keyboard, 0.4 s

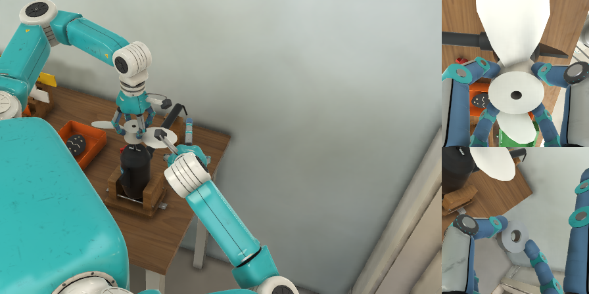R -3 772 806, -2 56 83, 100 0 2, 27, tips 0 -20 122, 83 0 119, 0 21 122, -83 0 119. L -150 818 946, -1 100 1, 52 1 -85, 46, tips 0 31 121, 30 0 122, 0 -29 122, -30 0 122. Base. Camera 1877, 7 67 74, 100 -10 0

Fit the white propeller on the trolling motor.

R> x15 L> a1 f36 x15 ring 1 0 0
